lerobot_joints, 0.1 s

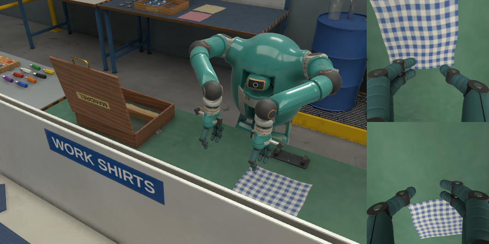R joints 126 25 -106 49 -56 81 52, 601 -7 147, 0 -1 -100, -99 14 0, 42, tips 0 -30 145, 12 29 146, -12 29 147. L joints 116 50 -95 60 -69 85 25, 624 207 146, -1 0 -100, 99 -13 -1, 42, tips 0 30 145, 12 -29 146, -12 -29 147. Torso joints 441. Base. Camera 1588 499 983, -70 -45 -56, -53 85 -2
{"right_j1.pos": 125.7, "right_j2.pos": 24.8, "right_j3.pos": -106.2, "right_j4.pos": 49.3, "right_j5.pos": -55.9, "right_j6.pos": 81.0, "right_j7.pos": 51.9, "right_grip.pos": 33, "right_thumb_x.pos": 0.0, "right_thumb_y.pos": -30.2, "right_thumb_z.pos": 145.4, "right_index_x.pos": 11.5, "right_index_y.pos": 28.8, "right_index_z.pos": 146.2, "right_middle_x.pos": -11.5, "right_middle_y.pos": 29.1, "right_middle_z.pos": 146.7, "left_j1.pos": 116.2, "left_j2.pos": 50.0, "left_j3.pos": -95.5, "left_j4.pos": 60.2, "left_j5.pos": -69.2, "left_j6.pos": 84.9, "left_j7.pos": 24.5, "left_grip.pos": 33, "left_thumb_x.pos": 0.0, "left_thumb_y.pos": 30.0, "left_thumb_z.pos": 145.3, "left_index_x.pos": 11.5, "left_index_y.pos": -28.9, "left_index_z.pos": 146.5, "left_middle_x.pos": -11.5, "left_middle_y.pos": -29.1, "left_middle_z.pos": 146.5, "t1.pos": 441.2, "forward.pos": 0.0, "left.pos": 0.0, "turn_left.pos": 0.0}

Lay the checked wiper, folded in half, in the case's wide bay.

{"right_j1.pos": 125.8, "right_j2.pos": 25.1, "right_j3.pos": -106.2, "right_j4.pos": 49.7, "right_j5.pos": -55.9, "right_j6.pos": 80.8, "right_j7.pos": 52.0, "right_grip.pos": 33, "right_thumb_x.pos": 0.0, "right_thumb_y.pos": -30.5, "right_thumb_z.pos": 145.4, "right_index_x.pos": 11.5, "right_index_y.pos": 28.6, "right_index_z.pos": 146.2, "right_middle_x.pos": -11.5, "right_middle_y.pos": 28.8, "right_middle_z.pos": 146.6, "left_j1.pos": 116.3, "left_j2.pos": 49.9, "left_j3.pos": -95.5, "left_j4.pos": 60.2, "left_j5.pos": -69.2, "left_j6.pos": 84.9, "left_j7.pos": 24.7, "left_grip.pos": 33, "left_thumb_x.pos": 0.0, "left_thumb_y.pos": 30.0, "left_thumb_z.pos": 146.1, "left_index_x.pos": 11.5, "left_index_y.pos": -28.8, "left_index_z.pos": 146.5, "left_middle_x.pos": -11.5, "left_middle_y.pos": -29.6, "left_middle_z.pos": 146.7, "t1.pos": 441.2, "forward.pos": -0.7, "left.pos": 29.1, "turn_left.pos": 2.9}
